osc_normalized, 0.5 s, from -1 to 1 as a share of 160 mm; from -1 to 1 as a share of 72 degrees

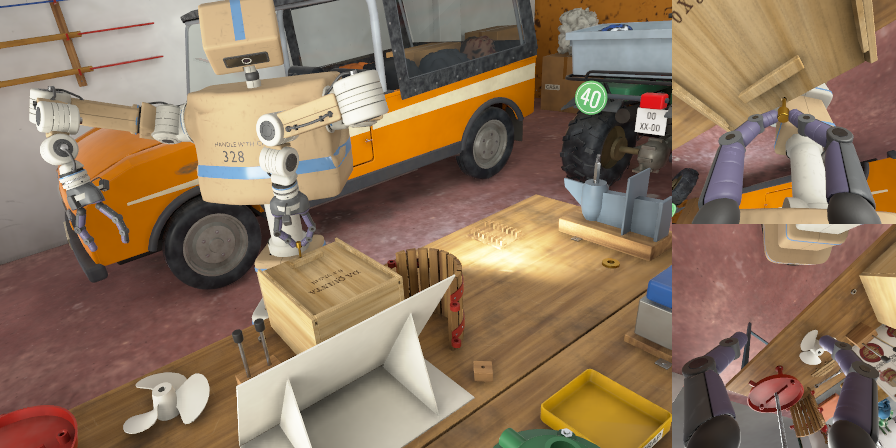R 374 -301 290, 6 21 -98, 1 98 21, 86, tips 0 -52 146, 0 51 146. L 233 124 208, -20 -6 -98, 27 -96 0, 8, tips 0 12 145, 0 -13 146. Base. Camera 1221 530 730, -87 -26 -42, -23 96 -14

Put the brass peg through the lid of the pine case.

[0.000, 0.000, 0.000, 0.000, 0.000, 0.000, -0.36, 0.000, 0.000, 0.000, 0.000, 0.000, 0.000, -0.006, -0.007, -0.059, 0.001, 0.004, 0.000, 1.00, 0.000, 0.000, 0.000, 0.000, 0.000, 0.000, 0.000, 0.000, 0.000]
